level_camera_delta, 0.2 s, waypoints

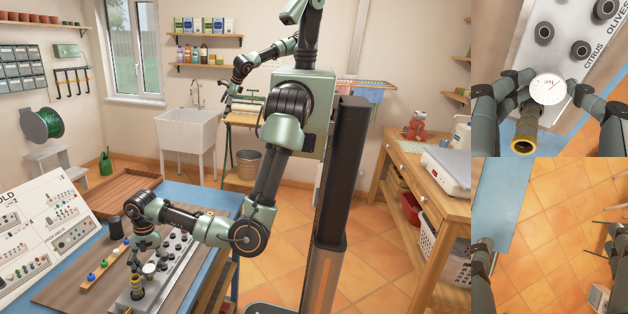R -45 302 1337, -35 90 26, -6 -29 95, 126, tips 0 -75 146, 12 74 147, -12 74 147. L -251 660 643, 1 100 0, 99 -1 10, 33, tips 0 26 145, 12 -24 146, -12 -26 146. Base. Camera 745, 1 39 92, 100 -3 0

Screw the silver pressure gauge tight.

R500500500 L500500498501558501485t500485495i500512496m500513496 B500500500
